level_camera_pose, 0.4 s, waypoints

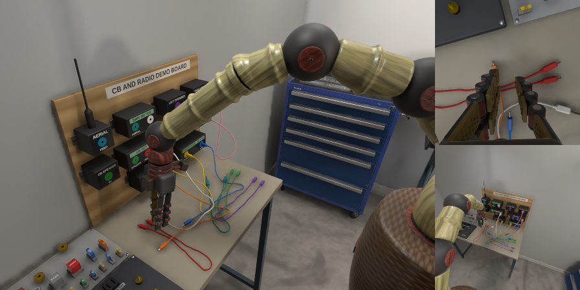R -178 645 626, -11 99 -10, -69 0 73, 23. Camera 743, 0 52 86, 100 -1 0
R456661406489599490431500573023

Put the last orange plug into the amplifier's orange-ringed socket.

R460676403489598485423501563023
